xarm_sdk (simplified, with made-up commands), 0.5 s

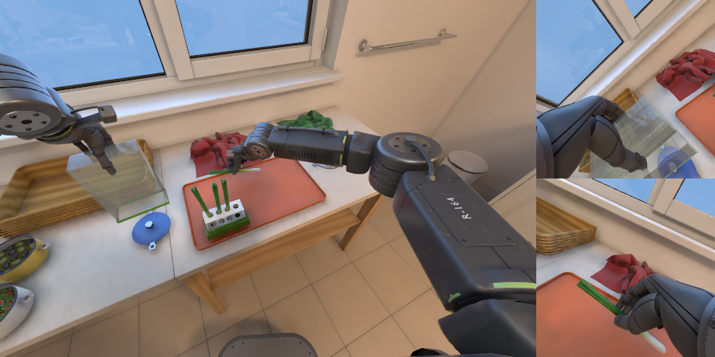R 601 91 81, -11 30 -95, 93 38 2, 6, tips 13 29 105, 21 47 106, 6 48 105, -8 33 50, -18 33 45. L 466 319 256, 0 0 -100, -90 -43 0, 52, tips 13 -2 105, 18 -66 105, 4 -67 105, -10 -66 102, -23 -66 91. Base. Head -3 47. Camera 134 -2 535, 68 -3 -73, -5 -100 0
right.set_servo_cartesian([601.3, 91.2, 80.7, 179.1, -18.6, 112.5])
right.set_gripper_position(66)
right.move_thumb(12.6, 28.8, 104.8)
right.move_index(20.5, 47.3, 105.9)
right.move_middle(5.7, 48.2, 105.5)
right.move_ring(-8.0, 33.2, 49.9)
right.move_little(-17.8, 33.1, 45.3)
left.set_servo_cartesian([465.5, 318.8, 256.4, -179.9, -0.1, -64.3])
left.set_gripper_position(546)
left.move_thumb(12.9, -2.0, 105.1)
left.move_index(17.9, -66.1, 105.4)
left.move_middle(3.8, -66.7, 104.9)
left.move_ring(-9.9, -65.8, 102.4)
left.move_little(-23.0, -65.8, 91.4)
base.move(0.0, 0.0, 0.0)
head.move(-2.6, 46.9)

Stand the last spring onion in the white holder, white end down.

right.set_servo_cartesian([523.1, 63.9, 173.0, 178.2, -56.2, 113.6])
right.set_gripper_position(0)
right.move_thumb(14.6, 40.8, 101.8)
right.move_index(19.2, 41.4, 103.9)
right.move_middle(5.2, 42.9, 103.3)
right.move_ring(-8.0, 34.2, 47.8)
right.move_little(-17.9, 34.1, 43.2)
left.set_servo_cartesian([465.5, 319.0, 256.5, -179.9, 0.0, -64.2])
left.set_gripper_position(389)
left.move_thumb(11.7, -14.0, 105.4)
left.move_index(17.7, -59.5, 104.5)
left.move_middle(4.0, -64.7, 104.4)
left.move_ring(-10.1, -62.6, 101.5)
left.move_little(-22.9, -64.6, 91.5)
base.move(0.0, -0.1, 0.0)
